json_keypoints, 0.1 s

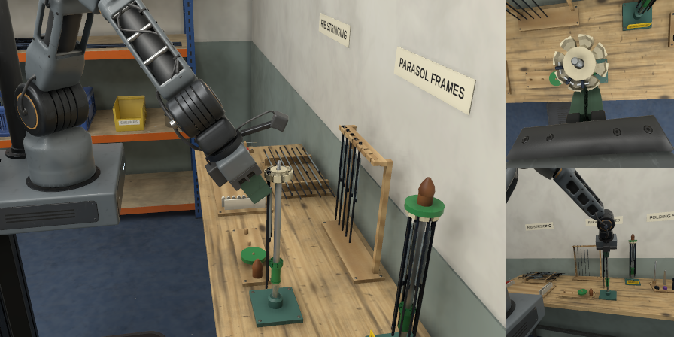R 446 -310 265, 55 4 -84, 7 -100 0, 2. Camera 296 -1070 654, 16 90 -41, 98 -18 0
{"arm": {"points": [380.1, -314.7, 365.6, 445.0, -299.3, 265.3, 446.6, -321.1, 265.4]}}

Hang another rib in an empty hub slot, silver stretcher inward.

{"arm": {"points": [380.1, -298.5, 365.6, 446.6, -295.0, 265.2, 444.7, -314.9, 265.3]}}
